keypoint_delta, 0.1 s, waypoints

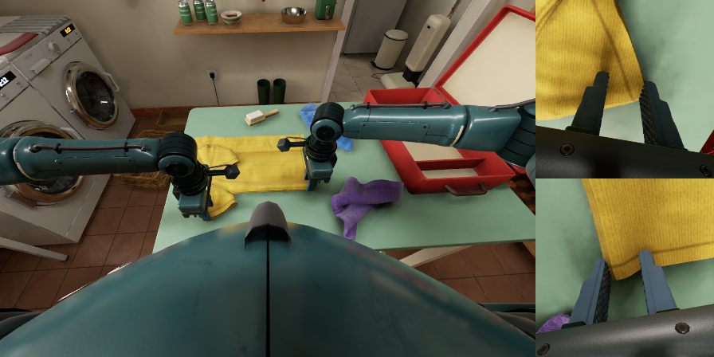R 118 470 325, -1 100 0, -6 0 100, 28. L -156 469 235, 0 100 -1, 5 -1 -100, 30. Base. Head 0 54. Camera 495, 0 81 58, 100 0 0

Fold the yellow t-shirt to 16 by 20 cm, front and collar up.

R499501500502500500502501500 L500503499501499500501499500 B500500500 E501500
